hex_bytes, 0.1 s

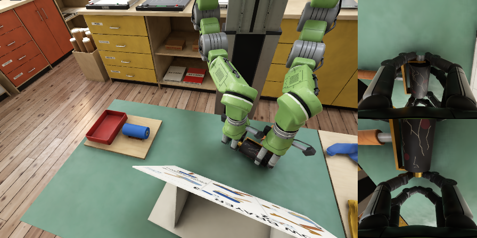R 168 572 403, 13 98 14, -64 19 -75, 13, tips 19 -14 146, 18 16 147, -18 5 142, -18 -5 142. L 266 571 322, 0 100 0, -69 0 -72, 15, tips 19 22 145, 18 -9 146, -18 -39 146, -18 35 146. Base. Camera 603, -6 73 68, 100 8 0

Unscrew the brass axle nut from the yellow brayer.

7FF8017FA70A7E9801FFF800800800800800800800800800800800800800800800800800800FF1800800800800800800800800800800800800800800800
